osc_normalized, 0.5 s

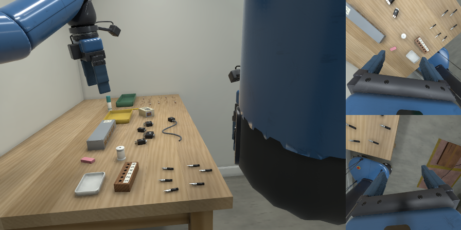R 479 -331 140, 11 -3 -99, 51 -85 8, 94. L 631 62 261, 15 -5 -99, -81 -58 -10, 94. Camera 29 -151 343, 96 1 -29, 0 -100 -5

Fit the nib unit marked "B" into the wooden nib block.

[0.004, -0.001, -0.287, 0.000, 0.000, 0.000, -1.00, -0.002, 0.000, -0.287, 0.000, 0.000, 0.000, -1.00]
